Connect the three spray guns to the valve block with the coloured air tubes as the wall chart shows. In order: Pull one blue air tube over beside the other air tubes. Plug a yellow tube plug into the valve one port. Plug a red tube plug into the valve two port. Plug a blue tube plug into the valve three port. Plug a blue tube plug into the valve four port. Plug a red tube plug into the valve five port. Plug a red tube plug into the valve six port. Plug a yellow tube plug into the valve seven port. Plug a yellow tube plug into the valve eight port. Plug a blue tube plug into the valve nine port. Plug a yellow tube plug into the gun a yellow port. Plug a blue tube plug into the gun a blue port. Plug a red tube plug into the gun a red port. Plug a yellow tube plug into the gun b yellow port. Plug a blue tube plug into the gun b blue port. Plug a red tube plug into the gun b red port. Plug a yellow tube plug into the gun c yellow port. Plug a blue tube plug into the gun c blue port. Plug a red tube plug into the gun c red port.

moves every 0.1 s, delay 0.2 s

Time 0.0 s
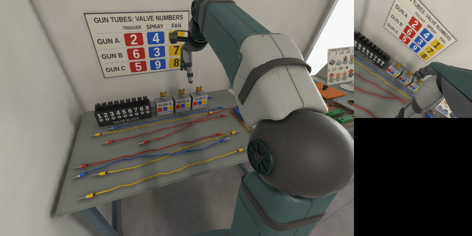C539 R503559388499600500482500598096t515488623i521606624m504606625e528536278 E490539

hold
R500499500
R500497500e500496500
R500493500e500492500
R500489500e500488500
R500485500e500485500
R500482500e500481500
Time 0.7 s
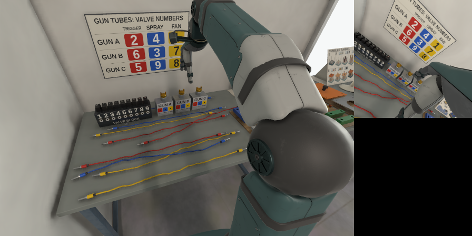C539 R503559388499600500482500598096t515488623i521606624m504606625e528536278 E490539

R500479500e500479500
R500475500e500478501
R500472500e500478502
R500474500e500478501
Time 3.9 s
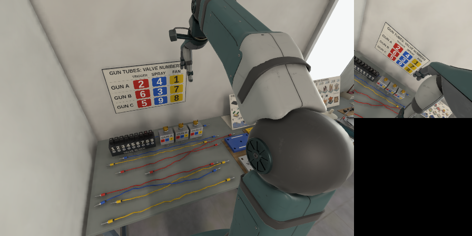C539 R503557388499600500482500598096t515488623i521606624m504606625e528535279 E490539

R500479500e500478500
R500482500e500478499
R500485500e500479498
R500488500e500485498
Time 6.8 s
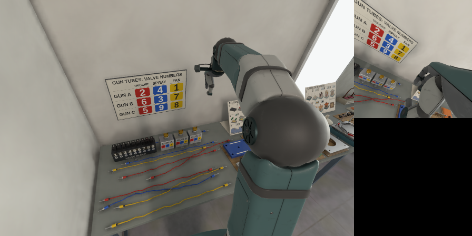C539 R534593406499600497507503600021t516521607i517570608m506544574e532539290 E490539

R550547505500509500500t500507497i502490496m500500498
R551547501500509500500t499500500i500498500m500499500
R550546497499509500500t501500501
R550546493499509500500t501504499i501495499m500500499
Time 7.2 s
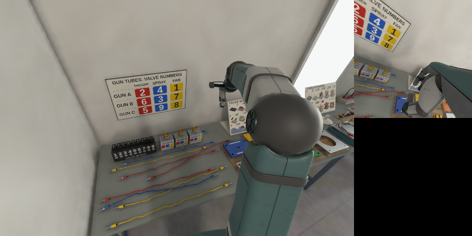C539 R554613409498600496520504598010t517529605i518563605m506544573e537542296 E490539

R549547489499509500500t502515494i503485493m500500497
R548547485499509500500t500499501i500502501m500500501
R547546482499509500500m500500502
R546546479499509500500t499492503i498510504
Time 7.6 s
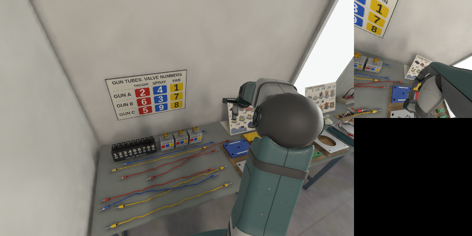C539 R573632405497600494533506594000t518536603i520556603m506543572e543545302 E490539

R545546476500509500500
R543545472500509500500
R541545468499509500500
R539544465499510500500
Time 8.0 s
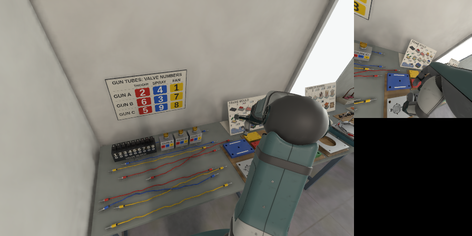C539 R591652395496600494545507589011t517528606i518566607m506543574e551548305 E490539

R537544463499510500500
R534543460499510500500
R532542456499510500500
R528541453499510500500
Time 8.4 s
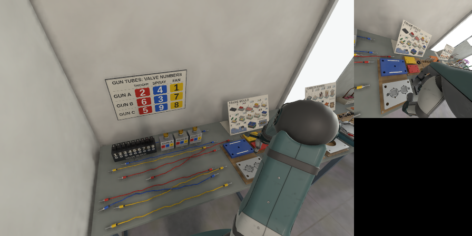C539 R606670380494600493557509581011t517528606i518566607m506543574e560553307 E490539

R525541451499510500500
R522540449499510500500
R518538448499510501500
R514535448499510501500
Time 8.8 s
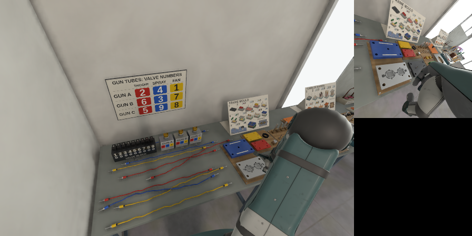C539 R616687361493599493569510572011t517528606i518566607m506543574e570558307 E490539

R510531451499509501500
R507524461499507500500
R505516473499505500500
R503508486
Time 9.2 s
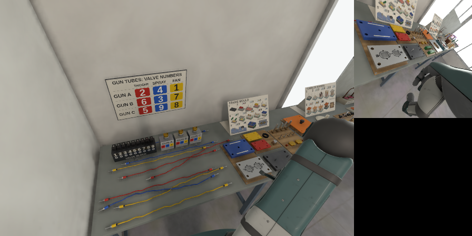C539 R619700342491599493577512562011t517528606i518566607m506543574e579563304 E490539

hold
R501500498
hold
hold
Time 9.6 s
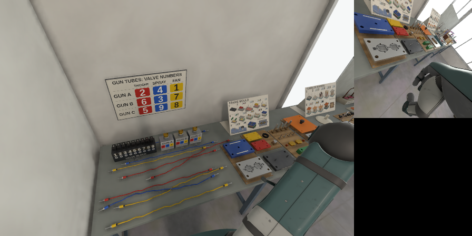C539 R620702338491599492579512561011t517528606i518566607m506543574e581564303 E490539

hold
B500500498
B500500493
B500500485
B500500476
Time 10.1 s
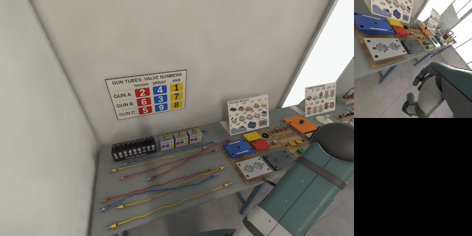C539 R620702338491599492579512561011t517528606i518566607m506543574e581564303 E490539

B500500467
B500500459
B500500452
R501500499 B500500446
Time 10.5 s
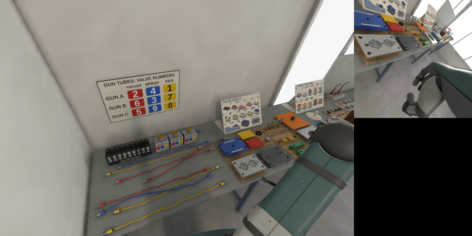C539 R620702338491599492579512561011t517528606i518566607m506543574e582564302 E490539

R501500499500501500500 B500500439
B500500434
B500500428
B500500424
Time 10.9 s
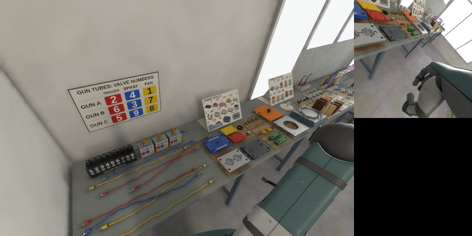C539 R620702338490599493579512560011t517528606i518566607m506543574e582564302 E490539

B500500421
B500500418
B500500415
B500500413
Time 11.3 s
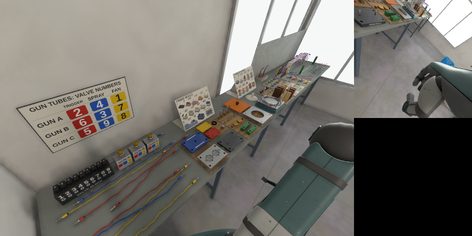C539 R620702338490599493579512560011t517528606i518566607m506543574e583564302 E490539

B500500413
B500500414
B500500415
B500500417
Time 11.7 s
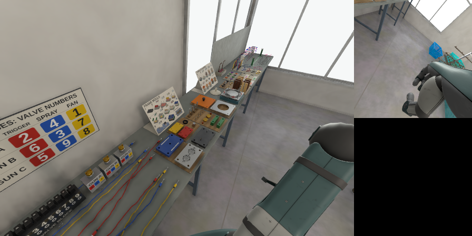C539 R620702338490599493579512560011t517528606i518566607m506543574e583564302 E490539

B500500420
B500500423
B500500427
B500500432
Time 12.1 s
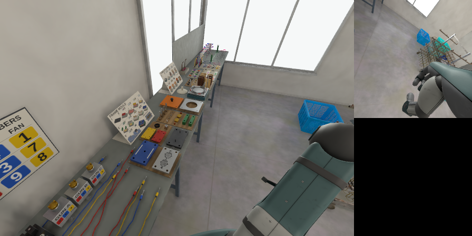C539 R620702338490599493579512560011t517528606i518566607m506543574e582564302 E490539

B500500439
B500500445
B500500452
B500500458
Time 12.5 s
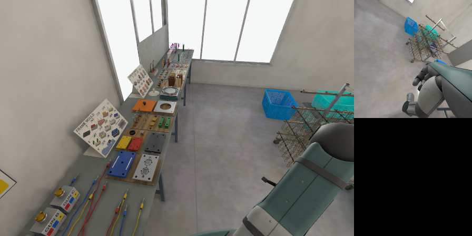C539 R620702338490599493579512560011t517528606i518566607m506543574e582564302 E490539

B500500466
R499500500 B500500475
B500500483
R499500501 B500500491
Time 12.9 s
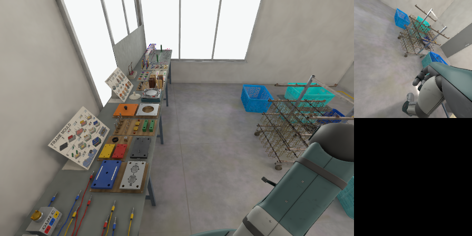C539 R620702338490599493579512560011t517528606i518566607m506543574e581564303 E490539

B503500499
B510500506
B520500511
B531500516
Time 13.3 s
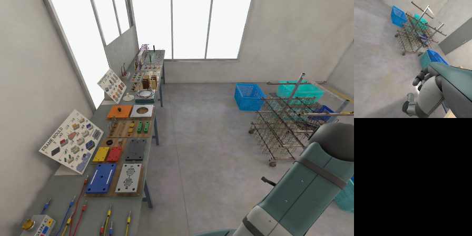C539 R620702338490599493579512560011t517528606i518566607m506543574e580564305 E490539

B541501522
B550501527
B557502529
B562502531
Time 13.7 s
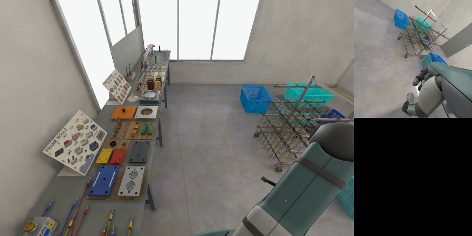C539 R620702338490599493579512560011t517528606i518566607m506543574e580564307 E490539

R499500501500499500500 B567502534
B570502534
R500499501500500500500 B571502536
R500500501 B570503536
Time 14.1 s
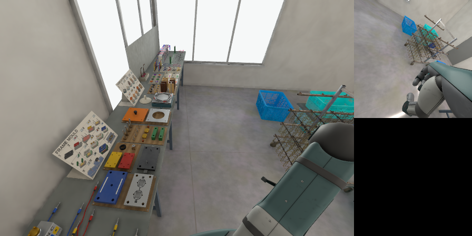C539 R620702338490599493579512561011t517528606i518566607m506543574e579564308 E490539

B569503536
B565502532
B559502528
B552502526
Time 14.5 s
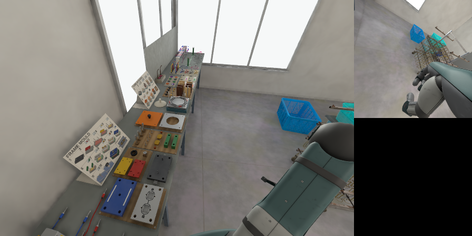C539 R620702338490599493579512560011t517528606i518566607m506543574e580564307 E490539

B545501523
B536501517
R500499499 B526501513
B516500508
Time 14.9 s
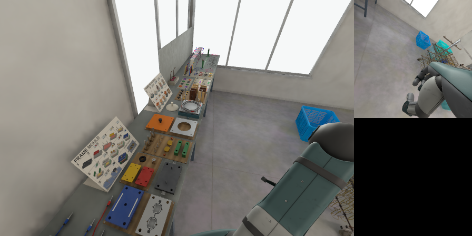C539 R620702338490599492579512560011t517528606i518566607m506543574e580564305 E490539

hold
B501500504
R500500499 B499500510
B500500518
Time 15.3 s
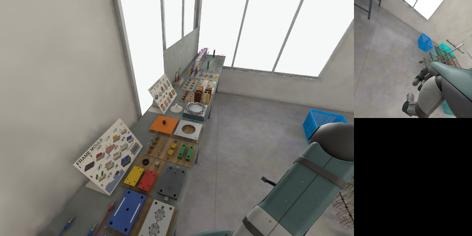C539 R620702338490599492579512560011t517528606i518566607m506543574e581564303 E490539

B500500524
B500500529
R500500500 B500500534
B500500539
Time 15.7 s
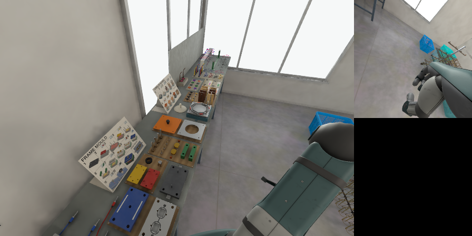C539 R620702338490599492579512560011t517528606i518566607m506543574e580564304 E490539

R499500501 B500500545
B500500550
B500500555
B500500559
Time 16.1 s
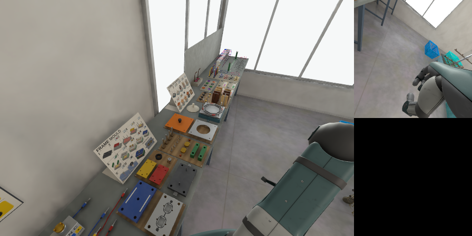C539 R620702338490599493579512560011t517528606i518566607m506543574e580564304 E490539

B500500564
B500500568
B500500572
B500500575
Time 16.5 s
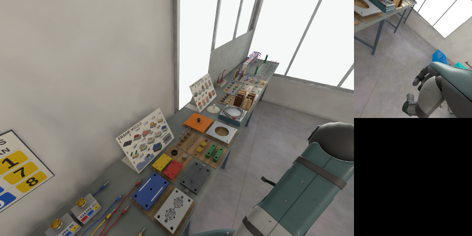C539 R620702338490599493579512560011t517528606i518566607m506543574e579564305 E490539

B500500578
B500501581
R499500501 B500501583
B500501586
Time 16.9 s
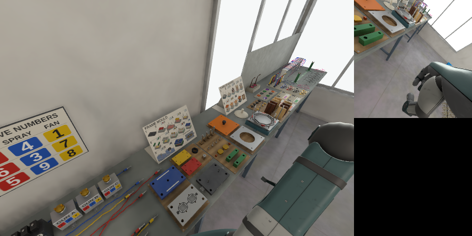C539 R620702338490599493579512560011t517528606i518566607m506543574e579564305 E490539

B499501588
B499501589
B500501590
B500501590
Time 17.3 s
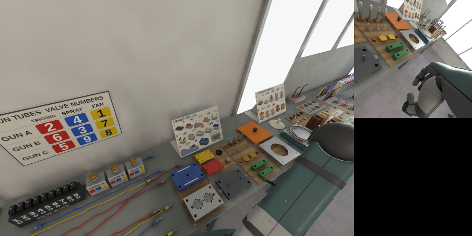C539 R620702338490599493579512560011t517528606i518566607m506543574e579564305 E490539

B500501590
B500501589
B500501589
B499501586
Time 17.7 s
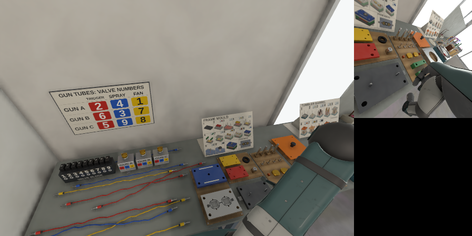C539 R620702338490599493579512560011t517528606i518566607m506543574e579564305 E490539

B499501585
B499501584
B500501581
B500501578
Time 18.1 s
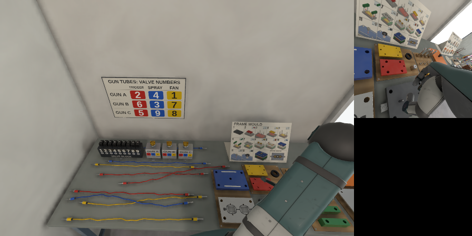C539 R620702338490599493579512560011t517528606i518566607m506543574e579564305 E490539

R500500500 B499501574
B499501570
B499501567
B500501563
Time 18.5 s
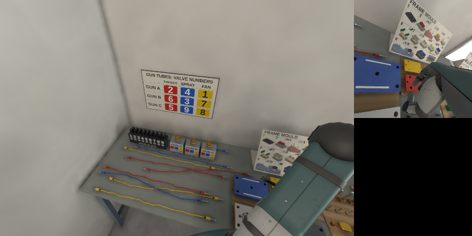C539 R620702338490599493579512560011t517528606i518566607m506543574e579564304 E490539

B499501558
B499501553
B499501548
B500501543
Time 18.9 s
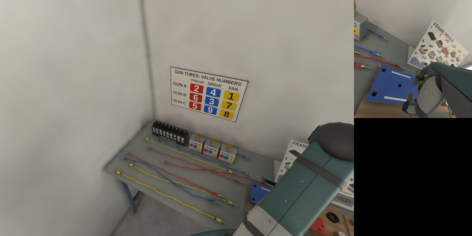C539 R620702338490599493579512560011t517528606i518566607m506543574e580564304 E490539

R500500500 B500501537
B499501531
B499501525
B499501520
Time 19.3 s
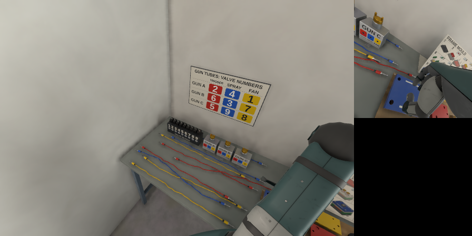C539 R620702338490599492579512560011t517528606i518566607m506543574e580564304 E490539

R501500500 B500501514
B500501508
hold
hold
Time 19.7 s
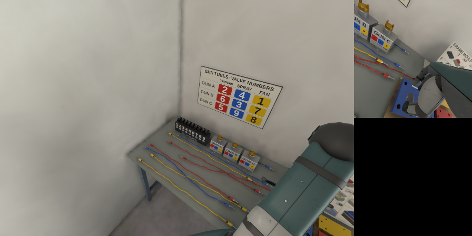C539 R620702338490599493579512560011t517528606i518566607m506543574e581564303 E490539

hold
hold
B500500500 E499501
E483510
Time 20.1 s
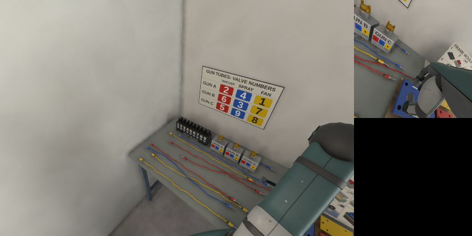C539 R620702338490599493579512560011t517528606i518566607m506543574e581564303 E490539

E456526
E425545
E407555
E411553
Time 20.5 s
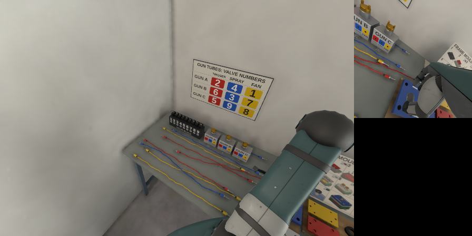C543 R604701356491599491570512571011t517528606i518566607m506543574e570562316 E482544

E437538
hold
hold
hold
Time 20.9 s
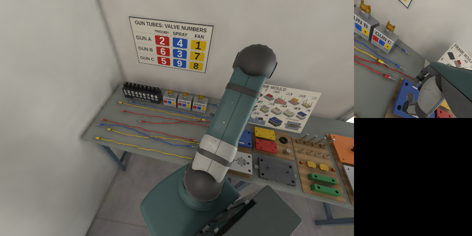C554 R560697386495599489545512589011t517528606i518566607m506543574e539558337 E464554

hold
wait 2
R501503509500496498500
R502507520501492496500
R503511533502488493500
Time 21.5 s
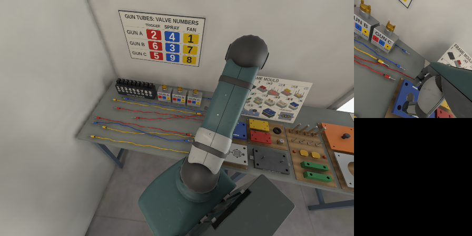C555 R557697387495599489543512590011t517528606i518566607m506543574e538559339 E463555

R503514542502485491500
R503515546502483490500
R503516548502483490500
R503516548503483489500
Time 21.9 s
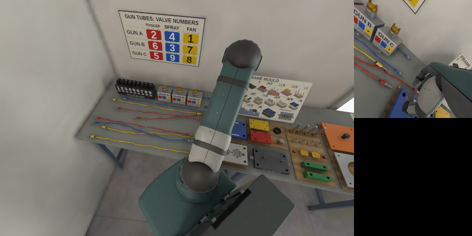C555 R559702401507599491526507596011t517528606i518566607m506543574e537568346 E463555

R503516548503484489500
R502516548503484489500
R502516549503484488500
R503516549504485488500
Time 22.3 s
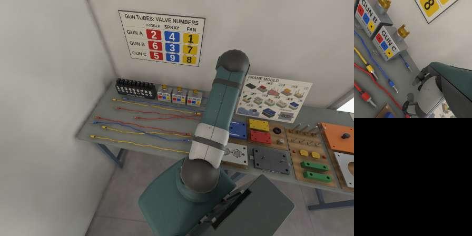C555 R561708422524597497504502600011t517528606i518566607m506543574e536581354 E463555

R503516548504486488500
R503517548503486488500
R502518547503487488500
R502520544503489489500
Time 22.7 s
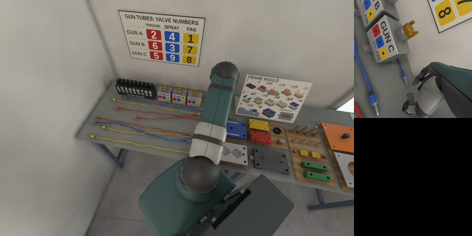C555 R564715442540592508482499598011t517528606i518566607m506543574e535597361 E463555

R502521540503491491500
R501518530502494494500
R500513521502496496500
R499507511
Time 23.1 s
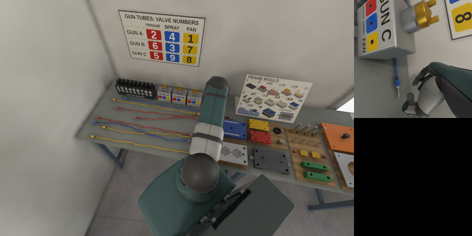C555 R565723460550585517468500595011t517528606i518566608m506543574e534618363 E463555

R499502504501499499500
hold
hold
R499506499
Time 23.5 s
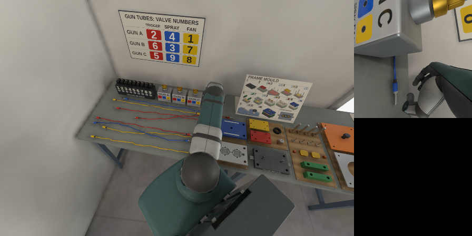C555 R565725464552583519465500594011t517528606i518566607m506543574e533623363 E463555

R498513499
R498518499500500501500
R498518499
R499516499
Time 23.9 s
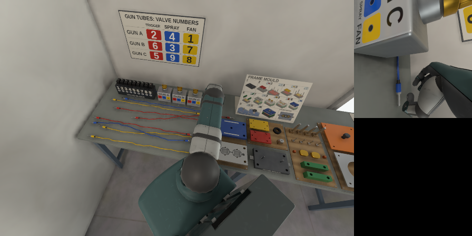C555 R565730464551584519465500594011t517528606i518566607m506543574e533628362 E463555

R499512499
R500507500
R500502500
hold
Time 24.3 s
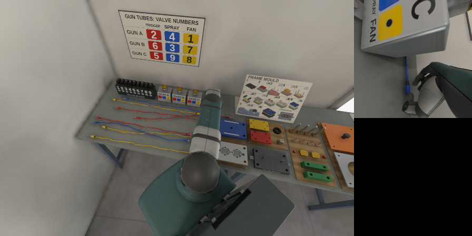C555 R564735463551584519465500594011t517528606i518566607m506543574e532634361 E463555

hold
hold
R500501500
R500503500
R500504500
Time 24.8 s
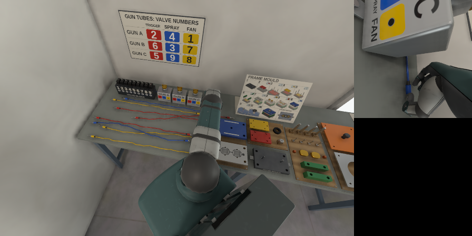C555 R564735463551584519465500594011t517528606i518566607m506543574e532634361 E463555

R500504500
R500503500
R500503500
R500503500
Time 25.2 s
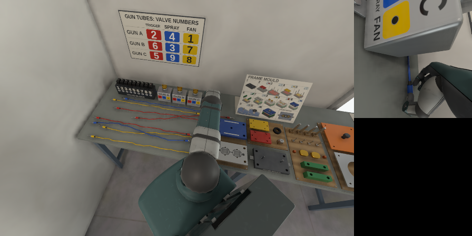C555 R564737463551584519465500594011t517528606i518566607m506543574e532636361 E463555

R500504500
R500504500
R500504500
R500503500
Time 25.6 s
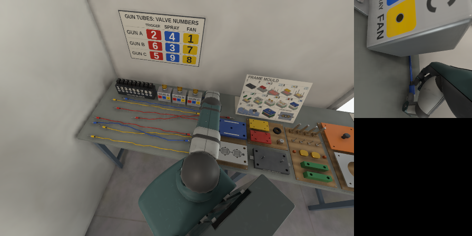C555 R564738463551584519465500594011t517528606i518566608m506543574e532639360 E463555

R500504500
R500505500
R500500500i500501501
Rt501499501
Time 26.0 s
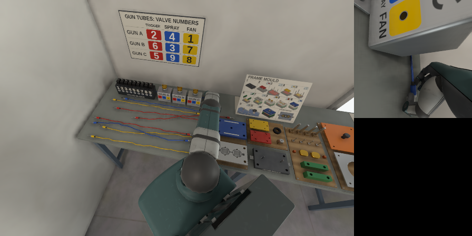C555 R565739464551584520465499594011t517528606i518565607m506543574e532641360 E463555

Ri500501502
R500500499500500500500
Ri499501501
hold
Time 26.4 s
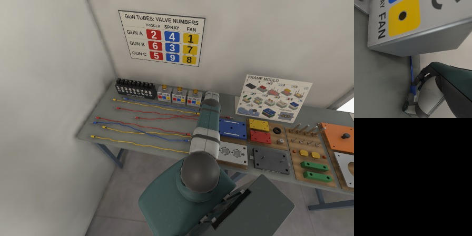C555 R564739464551584519465500594012t517528606i518566608m506543574e532640360 E463555

hold
hold
Rt500505500i501495500
hold
Ri501495500
